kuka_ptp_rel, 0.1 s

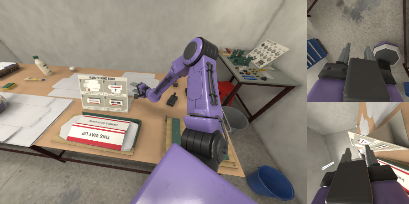R joints 146 41 -13 114 -52 58 65, 600 -428 1084, 98 -1 -20, -20 -1 -98, 45. L joints 126 51 39 103 -61 -93 69, 506 363 1016, 2 34 -94, -3 -94 -34, 45. Torso joints 834. Base. Head -50 46. Camera 102 -61 1551, 45 -53 -72, -77 -64 0

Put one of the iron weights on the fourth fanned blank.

R: PTP_REL {A1 0.92, A2 2.03, A3 -2.65, A4 -1.73, A5 -4.44, A6 -0.23, A7 2.79}
L: PTP_REL {A1 -0.04, A2 0.04, A3 0.00, A4 -0.05, A5 -0.03, A6 0.04, A7 -0.09}
